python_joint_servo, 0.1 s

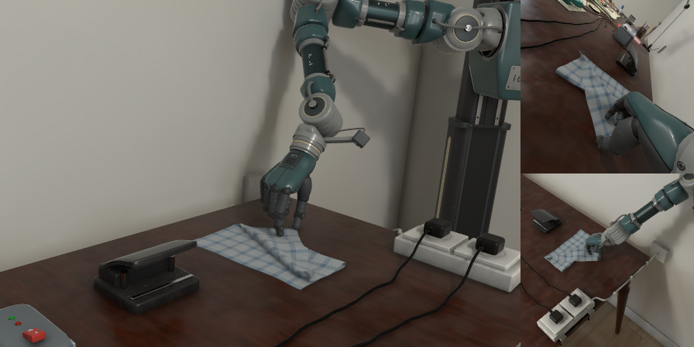R joints 6 99 -49 100 37 -31 93, 393 -568 15, 2 1 -100, 74 -68 0, 21, tips 15 22 125, 15 71 126, 7 44 74, -10 40 66, -21 39 60. Torso joints 648. Camera 1310 -688 365, -96 6 -26, 5 100 6
arm.servo_j([0.110, 1.736, -0.859, 1.747, 0.638, -0.542, 1.623])
arm.gripper.move(0.021)
arm.move_thumb(0.015, 0.022, 0.125)
arm.move_index(0.015, 0.071, 0.126)
arm.move_middle(0.007, 0.044, 0.074)
arm.move_ring(-0.010, 0.040, 0.066)
arm.move_little(-0.021, 0.039, 0.060)
torso.move(0.648)

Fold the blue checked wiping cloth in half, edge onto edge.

arm.servo_j([0.109, 1.728, -0.860, 1.741, 0.636, -0.542, 1.623])
arm.gripper.move(0.022)
arm.move_index(0.015, 0.072, 0.126)
arm.move_middle(0.006, 0.043, 0.074)
